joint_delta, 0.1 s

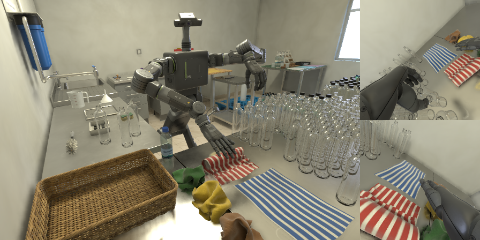R joints 85 49 -114 93 32 -40 89, 572 -253 116, 15 10 -98, 98 -10 14, 30, tips 56 104 75, 27 144 97, 4 154 102, -17 145 97, -40 123 85. L joints 95 30 -78 103 65 -84 59, 504 52 363, 0 0 -100, -97 22 0, 46, tips 15 -16 125, 21 -77 125, 4 -78 126, -13 -78 122, -28 -80 109. Torso joints 361. Base. Camera 1121 -834 604, -77 52 -38, 57 82 -4

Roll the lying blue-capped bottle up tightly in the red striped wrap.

R446478529543353409598501t500500500i500500500m500500500r500499500l500500500 L500500500500500500500501t500500500i500500500m500500500r500500500l500500500 B500500500
